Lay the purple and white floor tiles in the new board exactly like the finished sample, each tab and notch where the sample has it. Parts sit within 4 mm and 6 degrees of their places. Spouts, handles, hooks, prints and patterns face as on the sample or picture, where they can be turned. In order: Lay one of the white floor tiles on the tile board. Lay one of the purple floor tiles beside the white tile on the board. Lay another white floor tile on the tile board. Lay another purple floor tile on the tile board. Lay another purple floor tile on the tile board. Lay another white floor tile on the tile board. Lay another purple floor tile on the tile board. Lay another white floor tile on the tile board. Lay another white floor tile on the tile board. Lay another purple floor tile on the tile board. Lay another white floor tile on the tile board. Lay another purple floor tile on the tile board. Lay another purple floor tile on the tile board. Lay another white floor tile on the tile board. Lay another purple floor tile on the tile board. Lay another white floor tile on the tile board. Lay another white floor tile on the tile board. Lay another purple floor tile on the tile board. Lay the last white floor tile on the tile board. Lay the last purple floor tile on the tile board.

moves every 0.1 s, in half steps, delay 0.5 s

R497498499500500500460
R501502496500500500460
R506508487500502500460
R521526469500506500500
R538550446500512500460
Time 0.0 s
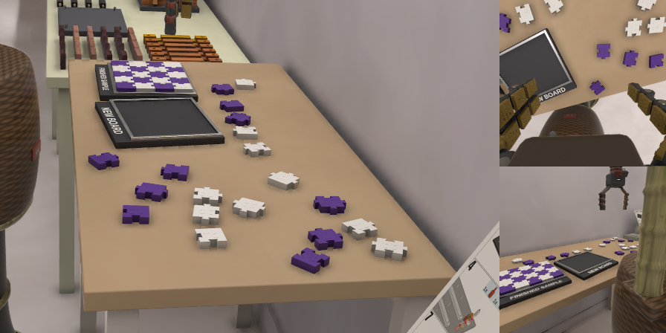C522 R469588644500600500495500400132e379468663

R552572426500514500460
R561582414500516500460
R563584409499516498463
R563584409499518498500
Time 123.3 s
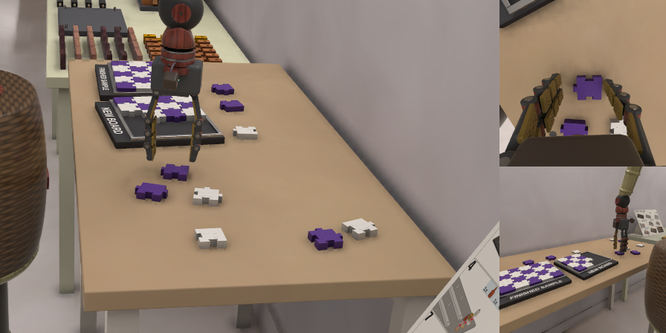C522 R473646626500600501600500495068e421486621

R504506500
R508512500
R506514498
R502508498
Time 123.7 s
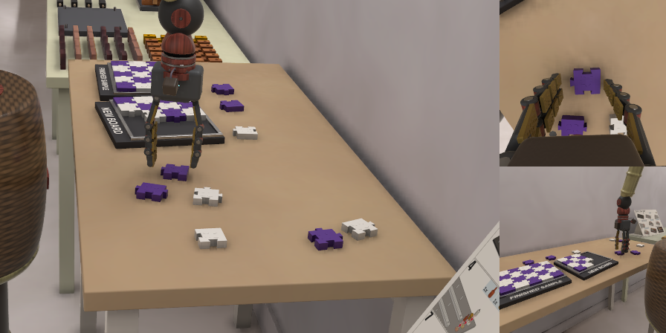C522 R473647625500600500600500495068e422486621

R496504498
hold
hold
hold
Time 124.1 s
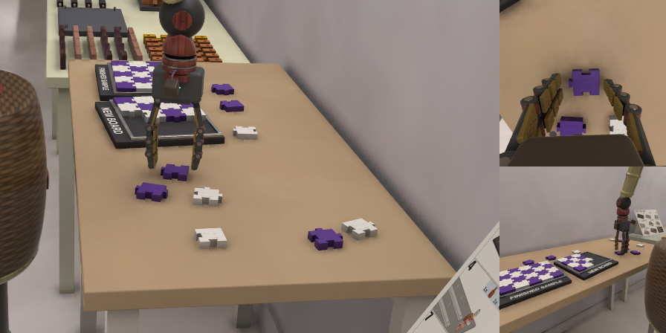C522 R474649625500600500600500495068e424488621

R500496500500500500480
hold
hold
hold
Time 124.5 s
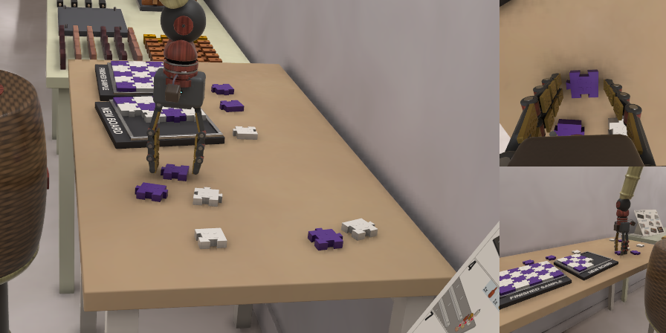C522 R474650625500600500600500495068e425488621

hold
hold
hold
hold
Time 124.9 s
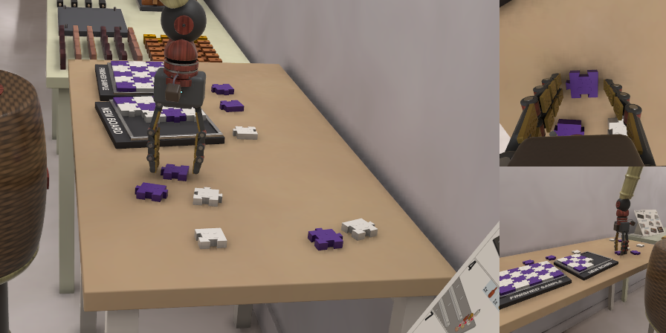C522 R474650625500600500600500495068e425488621

hold
R498498500500500500495
R498494500
R498480500
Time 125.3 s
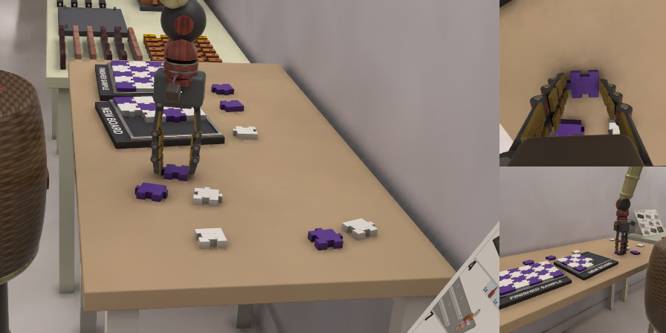C522 R474650625500600500600500495052e425488621

R498460500500502500500
R494448510500516500500
R488444524500532500500
R479454546500556500500
R471466562500576500500
R469480574500590500500
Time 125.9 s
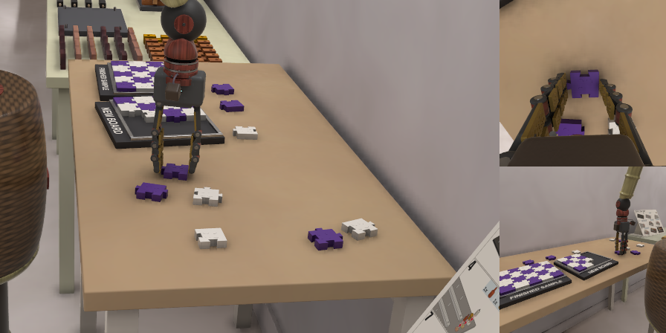C522 R474649625500600500600500495051e424487621

R467490576502594500500
R467496576502596500500
R465500574502596500500
R465498574502596500500
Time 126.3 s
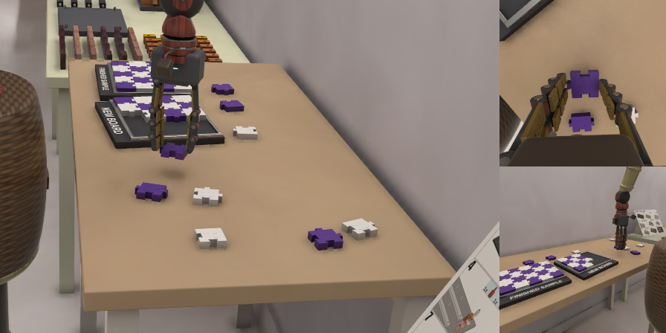C522 R471638631500600500594499467051e414481624

R465498574504596500500
R465498576504596500500
R465498574502596500500
R467500574502596500500
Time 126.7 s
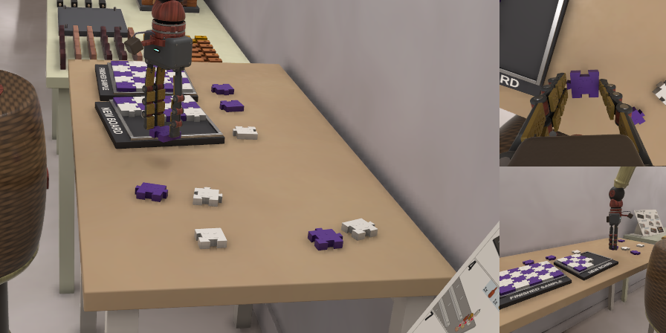C522 R465637647501600499555499417051e410480630

R467504576502596500500
R467508576504596500500
R467512574504594500500
R469512566504586500500
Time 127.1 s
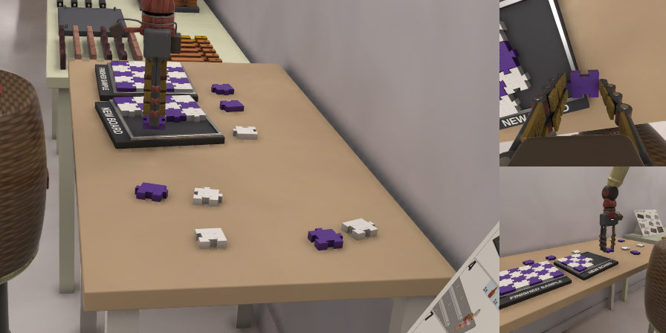C522 R459637660501600499501499400051e407480635

R473514556502574500500
R481510538502554500500
R488506522502534500500
R494500508
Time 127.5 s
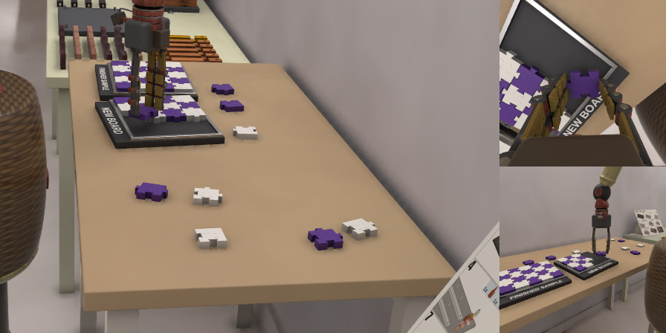C522 R452638676501600499439499421051e406481643

R498498502
hold
R500498498
hold
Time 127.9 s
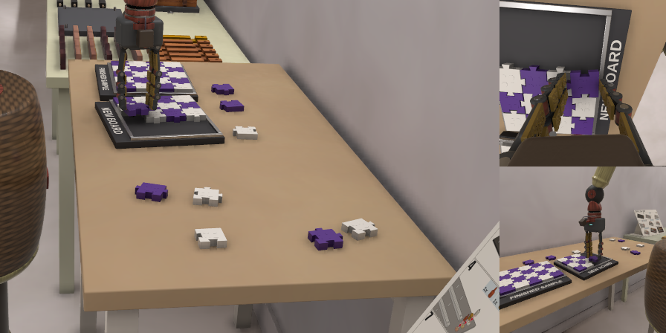C522 R447641687500600499408500461051e405483649

R498498496500502500500
R498500496
R496502496
R498506498
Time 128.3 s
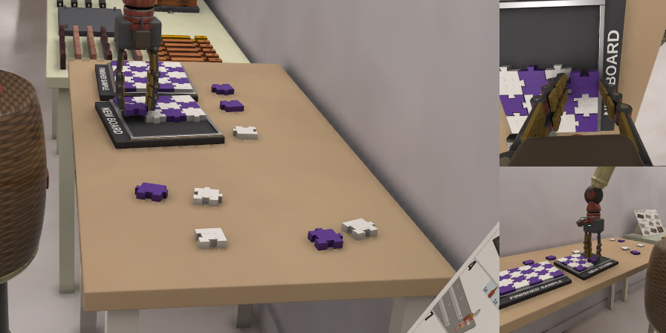C522 R447641689500600500406500467051e405484650

R498506498
R498508498
R498504498
hold
hold
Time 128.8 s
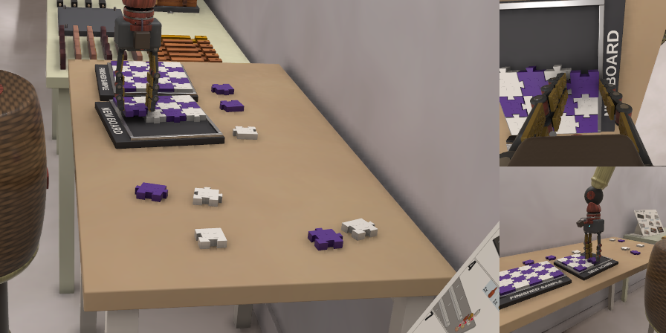C522 R446642689500600500405500468051e406484651

R500496498500500500516
hold
R500498496
hold
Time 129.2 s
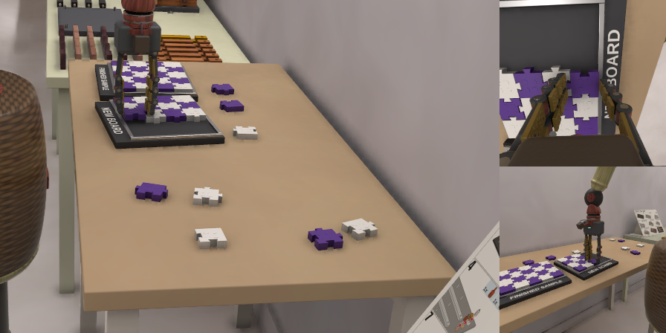C522 R446644689500600500405500467051e407485652

hold
hold
hold
hold
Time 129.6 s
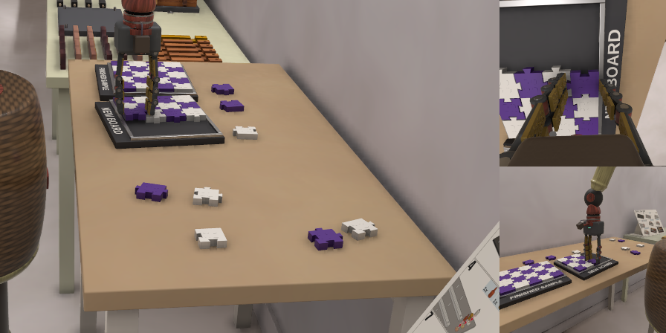C522 R446644689500600500405500467051e407485652

R500494498
R500488500
R504478506
R516472526
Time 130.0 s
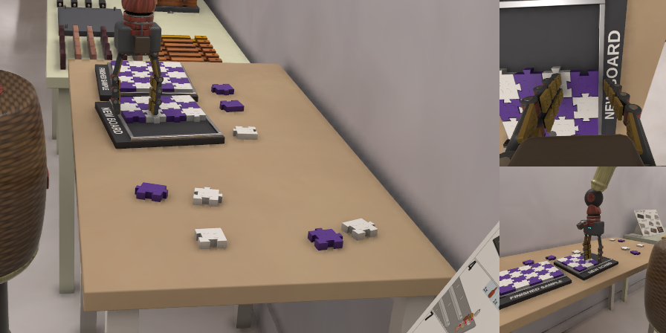C522 R446644688500600500405500468067e407485652

R531470550
R551476579
R563482601
R569490611
R569494611
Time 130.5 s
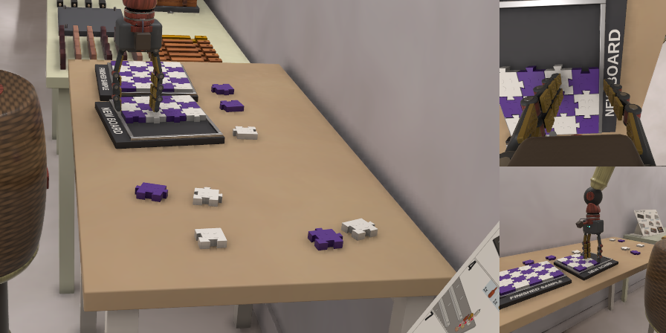C522 R448641691500600500405500467067e406484651

R569496609
R569498609
R569502611
R571508611
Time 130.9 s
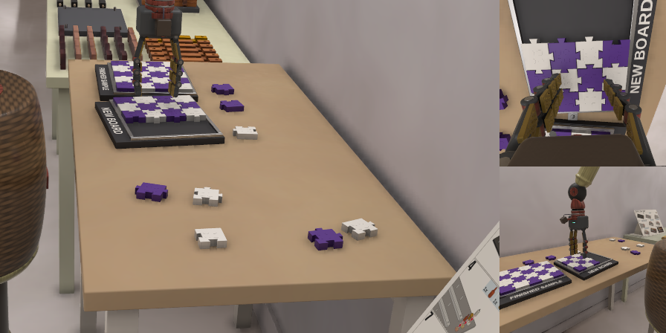C522 R458638706500600499405500467067e410487657

R571516611
R569524609
R561528599
R553526585
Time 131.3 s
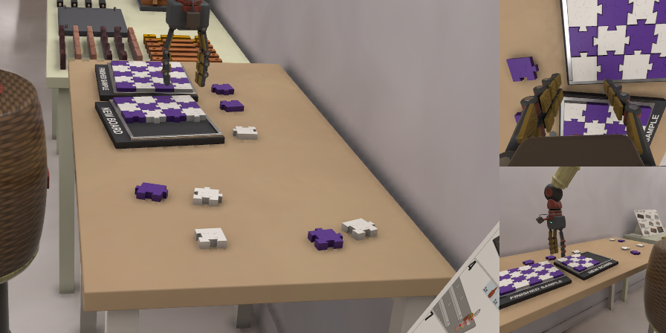C522 R472638729500600499405499467067e418496670

R535520556
R522512532
R508504512
hold
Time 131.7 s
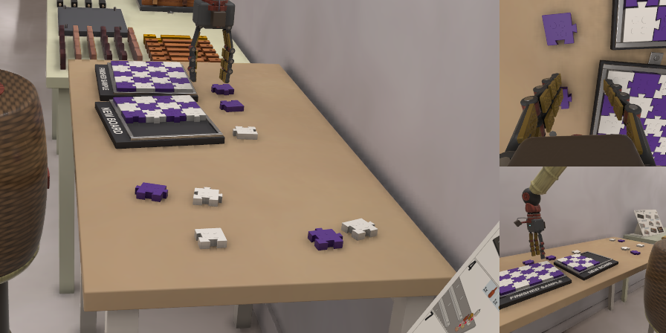C522 R487643754499600499405499467067e429517687

hold
hold
hold
R496506496
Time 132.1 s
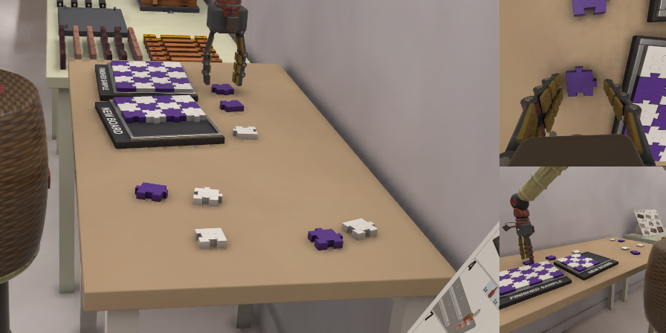C522 R493647763500600499405499467067e433526692

R496512496
R496514496
R498508498
hold
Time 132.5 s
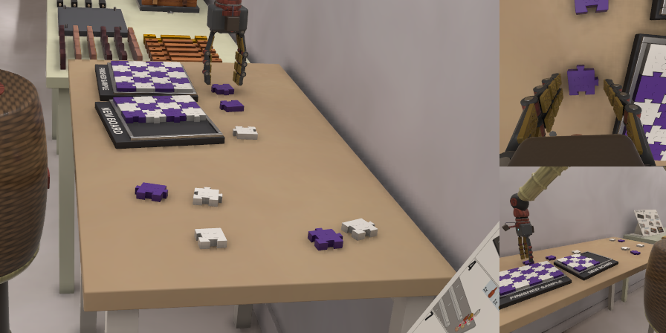C522 R493647763500600500405500467067e433526692

hold
hold
hold
hold
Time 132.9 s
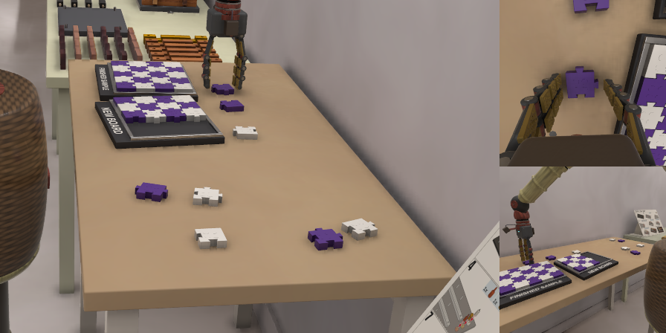C522 R492650763500600500405500467067e433528692

hold
hold
R498494496
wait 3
R498496498500500500480
R498496498
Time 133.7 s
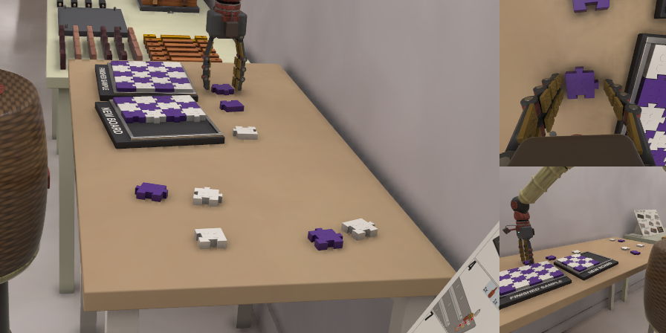C522 R492650763500600500405500467067e433528692

hold
hold
hold
hold
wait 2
